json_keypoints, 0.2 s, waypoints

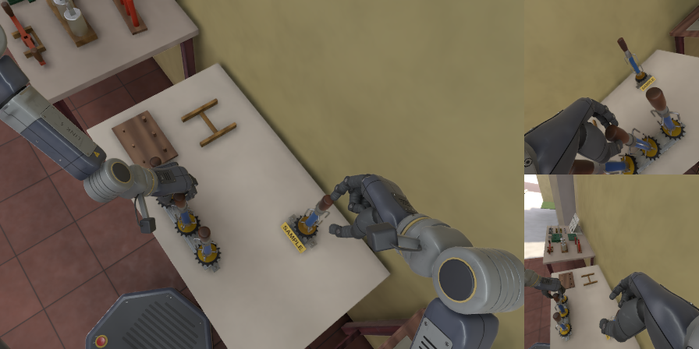R 475 -212 1391, -21 37 -90, 87 49 0, 24, tips 15 20 124, 15 74 125, 7 43 74, -10 40 66, -22 39 60. L 409 96 1057, 0 0 -100, -91 42 0, 22, tips 16 -27 124, 24 -65 125, 6 -65 125, -10 -40 59, -21 -39 53. Base. Camera 232 -172 1946, 37 15 -92, 59 -80 10
{"right": {"points": [500.6, -256.7, 1499.8, 456.4, -222.4, 1391.5, 494.4, -201.0, 1391.5], "thumb": [14.6, 19.9, 124.2], "index": [15.2, 73.9, 125.1], "middle": [6.6, 43.0, 73.6], "ring": [-9.8, 40.1, 65.7], "little": [-21.7, 39.4, 59.6]}, "left": {"points": [409.8, 95.1, 1177.5, 390.3, 104.7, 1057.6, 428.7, 86.7, 1057.4], "thumb": [16.2, -27.2, 124.3], "index": [23.5, -64.7, 125.3], "middle": [5.8, -64.6, 125.2], "ring": [-9.6, -39.7, 59.1], "little": [-21.1, -39.2, 53.2]}, "base": [0.0, 0.0, 0.000]}

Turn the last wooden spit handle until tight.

{"right": {"points": [500.7, -255.6, 1500.0, 456.4, -221.5, 1391.6, 494.5, -200.1, 1391.6], "thumb": [14.8, 19.9, 124.2], "index": [15.1, 72.9, 125.1], "middle": [6.2, 43.5, 73.4], "ring": [-9.8, 40.1, 65.6], "little": [-21.2, 39.3, 58.9]}, "left": {"points": [409.3, 96.7, 1178.1, 400.6, 106.8, 1058.0, 417.9, 85.8, 1058.1], "thumb": [15.2, -45.2, 119.3], "index": [22.5, -55.7, 123.3], "middle": [5.8, -55.6, 122.2], "ring": [-9.7, -40.6, 57.5], "little": [-20.7, -39.5, 52.2]}, "base": [0.0, -0.2, 0.000]}
